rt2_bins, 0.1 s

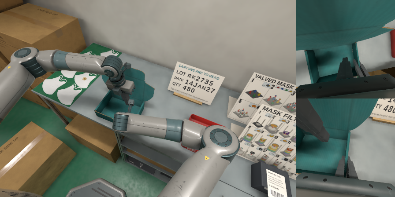R 587 -64 31, 53 3 -85, 5 -100 -1, 9. L 624 8 113, 10 -17 -98, 4 -98 17, 0. Base. Camera 244 -236 750, 57 19 -80, 41 -91 7

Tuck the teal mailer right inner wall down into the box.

0 128 128 128 128 128 128 255 130 119 121 127 130 128 255 128 128 128
